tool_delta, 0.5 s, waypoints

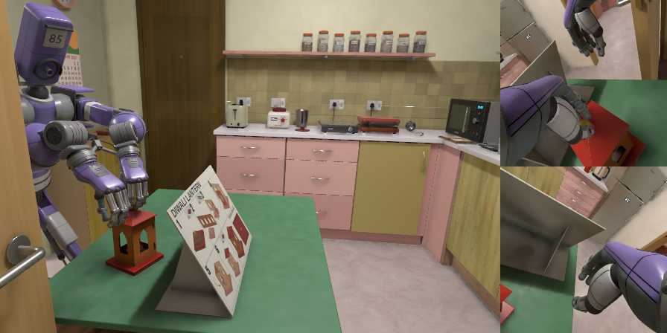R -324 325 726, 1 100 -1, 91 -2 -41, 30, tips 15 24 124, 21 69 125, 4 69 125, -13 70 122. L -341 357 891, -5 100 -6, -62 2 78, 12, tips 16 -31 124, 21 -57 125, 4 -60 125, -12 -53 122. Base. Camera 1303, 1 25 97, 100 -2 0

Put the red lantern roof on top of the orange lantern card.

R500500500500500500501t500500500i500499500m500500500r500500500 L509520448500500500545t499523500i500472500m500476500r500471500 B500500500
